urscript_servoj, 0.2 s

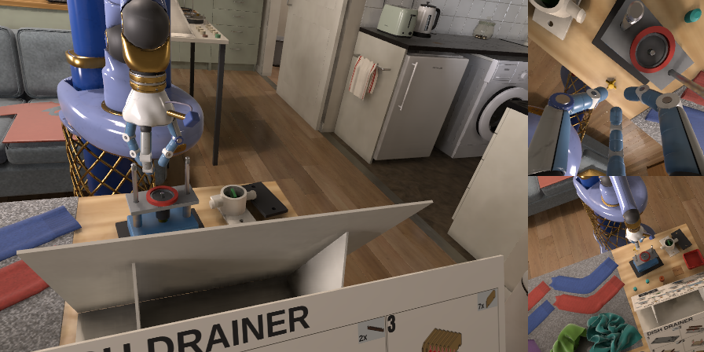R joints 14 14 -5 123 2 43 75, 405 -114 920, 0 0 -100, -9 -100 0, 26, tips 0 -21 145, 18 10 145, -18 10 145. Torso joints 504. Base. Camera 980 -381 1285, -61 61 -52, 65 75 12
servoj([0.2439, 0.2384, -0.0835, 2.1500, 0.0313, 0.7521, 1.3135])
rq_move(209)
set_thumb([0.000, -0.021, 0.145])
set_index([0.018, 0.010, 0.145])
set_middle([-0.018, 0.010, 0.145])
set_torso([0.504])
set_base([0.000, 0.000, 0.0000])

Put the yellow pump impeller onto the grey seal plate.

servoj([0.2857, 0.2658, -0.0851, 2.2841, 0.0434, 0.5914, 1.2052])
rq_move(214)
set_thumb([0.000, -0.018, 0.144])
set_index([0.015, 0.008, 0.144])
set_middle([-0.014, 0.008, 0.144])
